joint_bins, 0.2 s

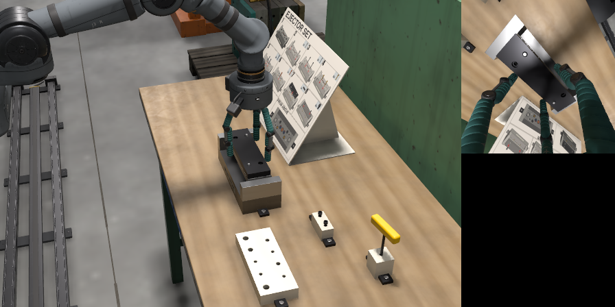R joints 11 -14 70 64 -13 54 -102, 689 1 101, 0 1 -100, -100 -1 0, 92. Torso joints 938. Base. Camera 333 -1244 966, 20 80 -56, 97 -25 -2

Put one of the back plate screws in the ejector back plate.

129 127 119 132 126 134 126 184 128 128 128 128
